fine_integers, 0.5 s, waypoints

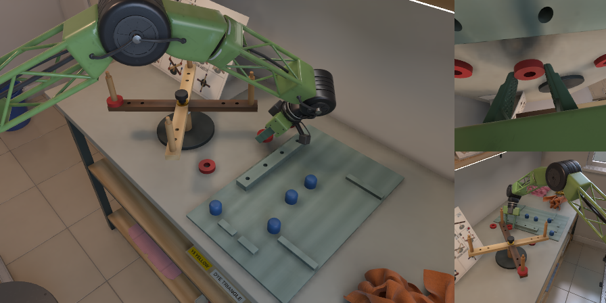R 1006 -65 35, -29 49 -82, -86 -51 0, 47. Base. Camera 562 -791 773, 30 66 -69, 90 -43 -2
100612,-6539,3548,-23824,13552,7513,4707,0,0,0

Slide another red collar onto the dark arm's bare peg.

95516,-7414,13802,-21623,16066,6805,4121,11,10,0
